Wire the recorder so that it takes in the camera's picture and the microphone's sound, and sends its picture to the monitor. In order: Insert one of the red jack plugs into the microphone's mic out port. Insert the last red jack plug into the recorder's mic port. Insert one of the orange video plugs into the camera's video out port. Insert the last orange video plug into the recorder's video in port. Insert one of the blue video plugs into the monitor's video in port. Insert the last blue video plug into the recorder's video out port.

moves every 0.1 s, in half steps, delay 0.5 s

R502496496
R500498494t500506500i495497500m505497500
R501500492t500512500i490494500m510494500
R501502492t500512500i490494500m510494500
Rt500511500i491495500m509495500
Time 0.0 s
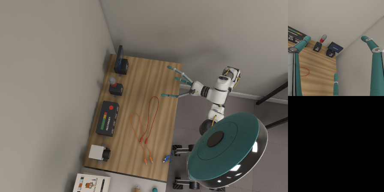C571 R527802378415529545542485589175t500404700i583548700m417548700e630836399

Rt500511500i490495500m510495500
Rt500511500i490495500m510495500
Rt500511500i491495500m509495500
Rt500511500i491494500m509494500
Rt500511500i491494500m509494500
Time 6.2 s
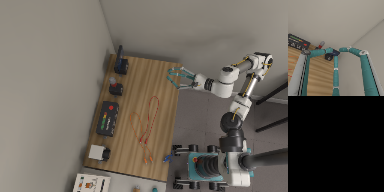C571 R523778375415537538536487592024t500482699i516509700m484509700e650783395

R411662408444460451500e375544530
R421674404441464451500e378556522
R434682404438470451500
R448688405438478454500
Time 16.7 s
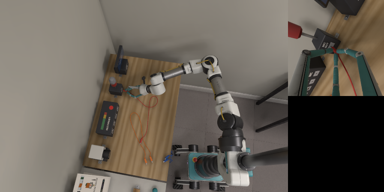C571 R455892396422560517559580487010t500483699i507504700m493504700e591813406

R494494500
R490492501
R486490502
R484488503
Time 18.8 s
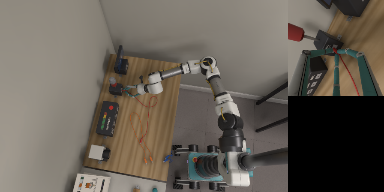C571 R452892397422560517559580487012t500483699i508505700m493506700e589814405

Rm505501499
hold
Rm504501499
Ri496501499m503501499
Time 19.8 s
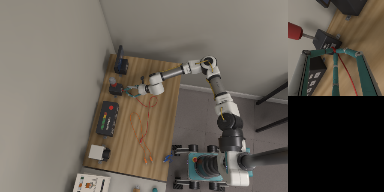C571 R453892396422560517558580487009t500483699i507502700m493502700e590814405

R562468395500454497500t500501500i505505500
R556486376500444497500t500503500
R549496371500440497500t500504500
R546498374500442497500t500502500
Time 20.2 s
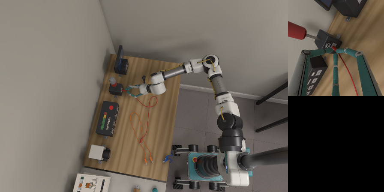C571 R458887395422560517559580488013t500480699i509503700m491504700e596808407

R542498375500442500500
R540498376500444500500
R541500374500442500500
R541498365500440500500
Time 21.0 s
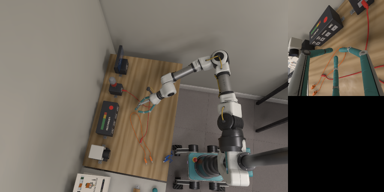C571 R477882352429563468557578527024t500482699i516509700m484509700e604803408

R497544418500476500500
R489542448
R492526473
hold
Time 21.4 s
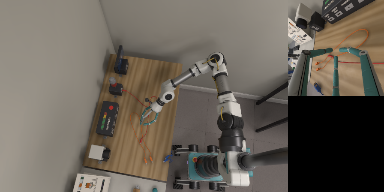C571 R485883326446564445544577546024t500482699i516509700m484509700e597811407

R500502494
hold
hold
hold
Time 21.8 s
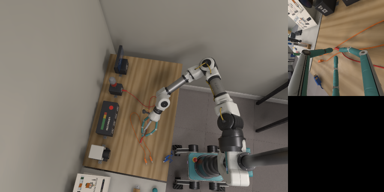C571 R485891312455564438537577552024t500482699i516509700m484509700e589820404

R496500490
R491506481
R484512469500502500500
R480516462
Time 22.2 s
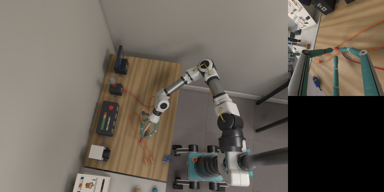C571 R485892311455564438537577552024t500482699i516509700m484509700e588820404

R480520462
R485522468500502500500
R491524478
R495520488
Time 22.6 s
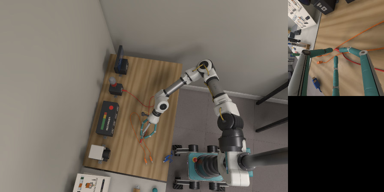C571 R483893309455564438537577552024t500482699i516509700m484509700e586822403

R500516497501494499500
R501512504501486499500
R503506513500478500500
R503504519501470502500m500502500
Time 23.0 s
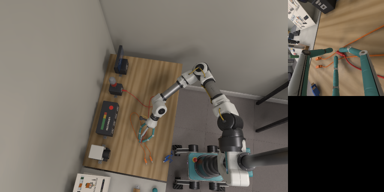C571 R480898304454564438538577551024t500482699i516509700m484509700e581826400

R506502522501466502500i500501500m501504500
R504502520500466500500m501506500
R505502517500474500500m500507500
R503500513500482500500i501503500m500508500
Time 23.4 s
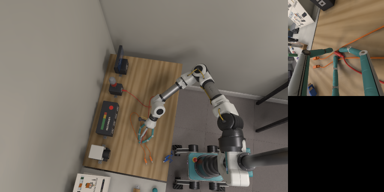C571 R480900304459564435535577554023t500482699i516508700m484506700e580829399

R504500507m499509501
Ri501503500
Ri501503500m499509502
Rm499510502
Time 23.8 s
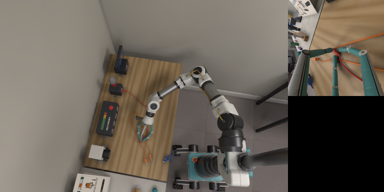C571 R481901307472564428523577559021t500482699i515507699m485505699e579832398

Ri501503501m498510502
Rt500501500i501501501m512495499
Ri488493500
hold
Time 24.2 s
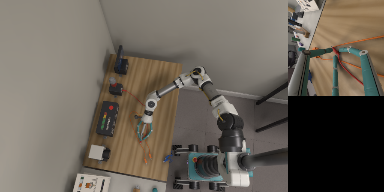C571 R481900308475564427521577560023t500482699i516509699m485507699e578833397

R503500497500498500500
R503498497i494497499m505499499
Rm509500498
Rm512500497
Rm514501496
Rm515501495
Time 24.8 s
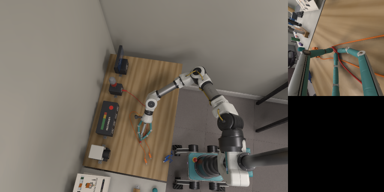C571 R481901309475564427521577560010t500482699i509504700m494502699e578833397

Rm515502494
hold
hold
hold
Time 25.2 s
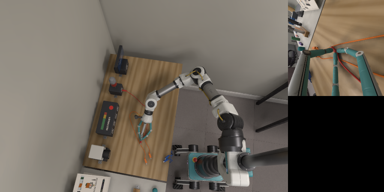C571 R481901308476564427521577560009t500482699i510504701m496501698e578833397

hold
R502486499
R502470499
R497442503
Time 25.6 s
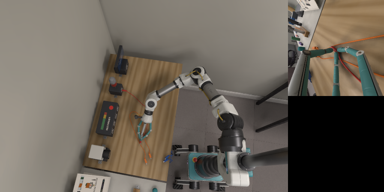C571 R481901308476564427521577560010t500482699i513504701m499502697e578833397

R495426507
R492430509
R494450511e499474508
R495472507e500484506
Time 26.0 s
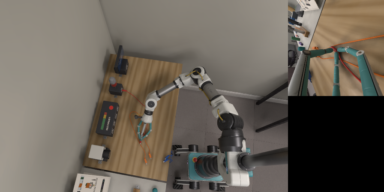C571 R481900309476564427521577560011t500482699i514504702m500503697e578832398

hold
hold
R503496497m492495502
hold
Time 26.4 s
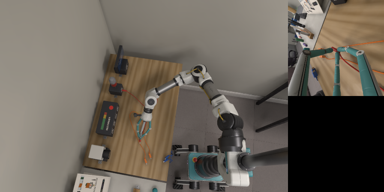C571 R480889310475564427521577560012t500482699i514503702m501505697e578827399

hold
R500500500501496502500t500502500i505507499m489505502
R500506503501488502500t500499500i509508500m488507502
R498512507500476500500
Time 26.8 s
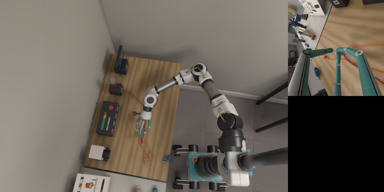C571 R480887311476564427521577560011t500482699i511501701m505506695e578826400

R495518510500466500500
R495522512500460500500
R496522511500458500500i501500500
R499516508500466500500
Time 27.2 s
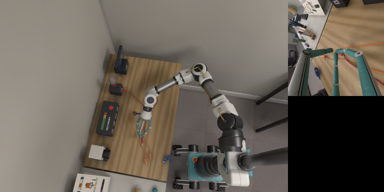C571 R480887311476564427519577561011t500483699i508505699m492505699e578826399

R500508503500476500500
hold
R501500499
hold
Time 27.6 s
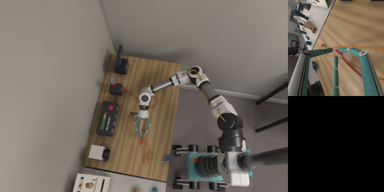C571 R480891313492564423506577563023t500482699i515509700m484509700e569831394

hold
hold
R503500492506502500500t500503500i497498500m502499500
R505506482510504499500t500504499i494496498m506497498
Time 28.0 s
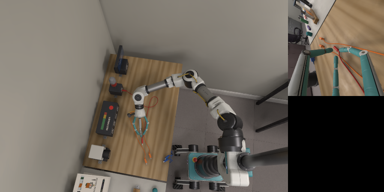C571 R480893314503563423497577563024t500482699i516509700m484509700e564833391

R506514471516508500500t500513496i483490494m517490494
R508520464520510501500t500503500i496498499m504498499
R508522469517508501500t500497502i505503502m495503502
R506522479
R502522487t500497501
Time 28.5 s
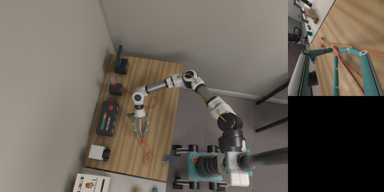C571 R480893314503565424498576565021t500483699i515508700m485508700e564833392

R502520490
R503512495
hold
hold
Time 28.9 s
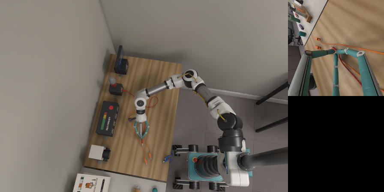C571 R481898309499572431501569572013t500486699i511506699m489506699e564832392

Rm499503501
R502502496
Rt500498499i498500500m510496499
Rt500498500i485493498
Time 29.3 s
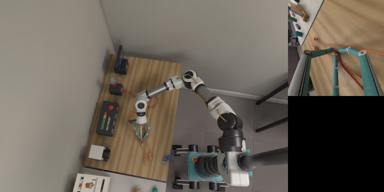C571 R481901308499573431501569573017t500485700i514507699m487506699e564833391

Rt500498500
Rm504499500
Rm509500499
Rm514501497
Rm519501495
Rm522502493
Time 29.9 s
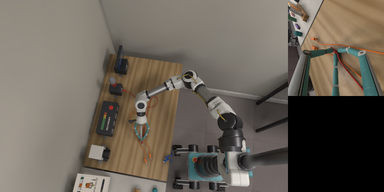C571 R481901308499573431501569573010t500483700i509504699m493502698e564833391

Rm524502492
Rm523503491
hold
hold
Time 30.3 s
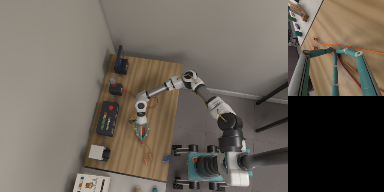C571 R481901308499573431501569573009t500482700i508502700m493501699e564833391

Rm496499500
Rm493497500
Rt500505500i498505498m487505502
R503496497i503507498m491507501
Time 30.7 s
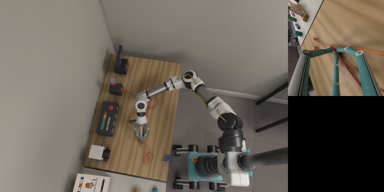C571 R481901308499573431501569573009t500482700i512502701m500502698e564833391

R502496496500498500500i506507499m494508501
R500496497500494500500m494507502
R496498495500488500500m496507502
R493500495500482500500i502501501
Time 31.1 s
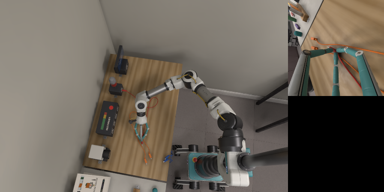C571 R481901308499573431501569573009t500483700i507501700m492501699e564833391

R492502494500480500500
R493502495500484500500i500499501m499507502
R496502495500490500500
Rm502507502
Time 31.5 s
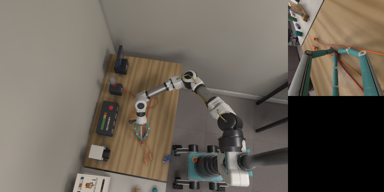C571 R481901308500572431500569572014t500487700i511508698m488505699e562834390

Rm503508501
Ri499499501m504508501
Ri499499500m505508501
Rm506508501
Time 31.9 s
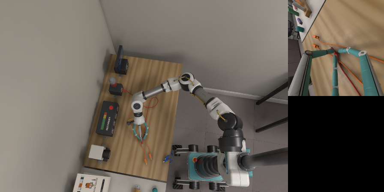C571 R480901307508572431493569572016t500487700i512507699m484505699e558835387

Rt500495500i492495498m512496498
hold
hold
Ri494498499m510500498
Ri490498497m514501496
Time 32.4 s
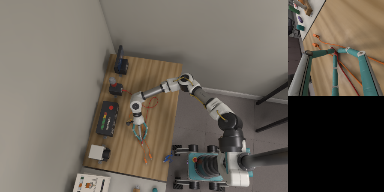C571 R480901307509572431492569572015t500487700i511506700m485505700e557835386

Ri486498496m519502495
Ri482497494m522502493
Ri478497492m524502492
Ri475496490m525502491
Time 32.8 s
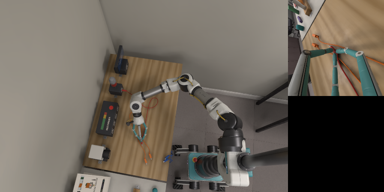C571 R480901307509572431492569572009t500482700i507502699m492501699e557835386

hold
hold
hold
R502496499i509507500m487507501
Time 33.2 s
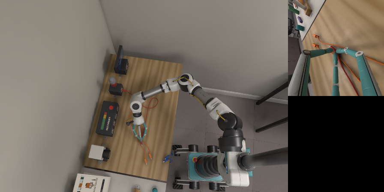C571 R480901307509572431492569572008t500482700i508503700m495502699e557835386

R501490502t500499500i512509500m484509501
R501472510498498501500i514510501m483510501
R499458520497498500500i507504501m487508501
R496456525494498500500i499499500m497502500
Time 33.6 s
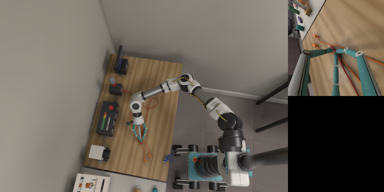C571 R480901307508572431492569572007t500482700i507502699m496503699e557835386

R496466525494498500500m504498500
R496480517m506496500
hold
hold
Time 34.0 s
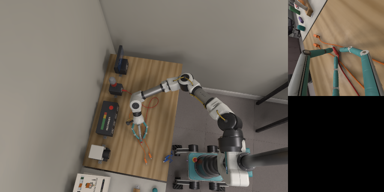C571 R480897309509572431491570571031t500482700i519512700m479512699e558833387

hold
R503500495499504498500t500502500i498499500m502499500
R506502489499510498500t500505498i495497498m505497498
R511508482499518498500t500501500i499499500m501499500
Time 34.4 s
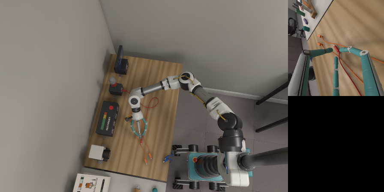C571 R479893312509570429490572569025t500482700i517510699m483510699e558832388

R513512475498524501500
R515516471497526500500i501501501
R513518475497524500500
R508520479497516500500
R505522488
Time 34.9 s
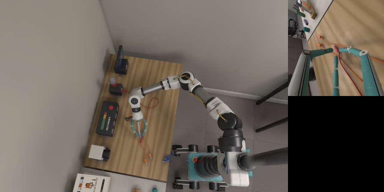C571 R479893311507569428493572569018t500485699i514508698m487508698e560833389

R502520490
R502516493
R502510496
hold
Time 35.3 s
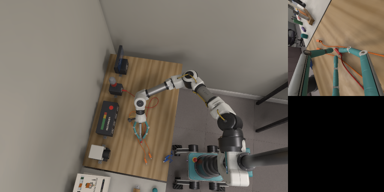C571 R480897307497568427504573568021t500483700i514509699m485508699e566834392

Rm500502501
R502500496m500503501
Rm500504501
Rt500502500i499500500m512496499
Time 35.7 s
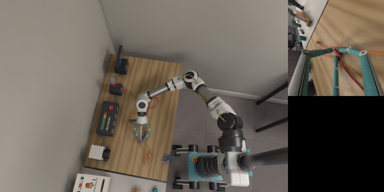C571 R480900306495568427505574567021t500483700i514509699m485507699e566835391

Ri487492499
Rt500501500m510496499
Ri486493498m508497498
Ri482494495m514497496
Ri478494492m520498494
Ri476495491m525499492
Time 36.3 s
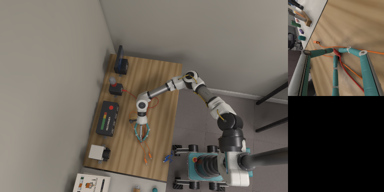C571 R480901306495568427505574568015t500484700i514508699m490505699e566836391

Ri475496490m528501490
Ri474498490m529503490
R502498499
hold
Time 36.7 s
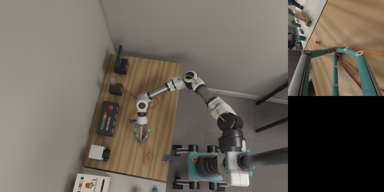C571 R480901305495568427505574568010t500485700i509503701m491501700e566836391

hold
R502486499
R500470500
R498444504e499472511
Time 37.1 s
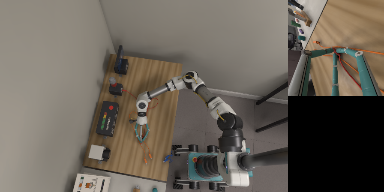C571 R480901305495568427505574567009t500485700i509503701m492502700e566836391

R495426507
R494430511
R495448510
R497472508
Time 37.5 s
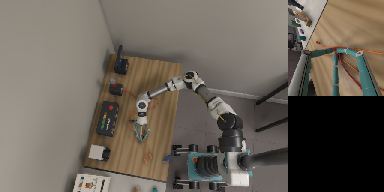C571 R480899305495568427505574568010t500485700i509505701m493504700e566835392

hold
hold
R500496497
hold
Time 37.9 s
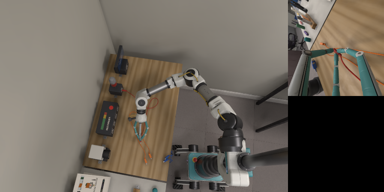C571 R479888307495568427505573568010t500484700i509505701m493505700e566829393

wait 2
R503498500500506503500
R504498505498514504500
R506498513494528508500
R506496519488542511500
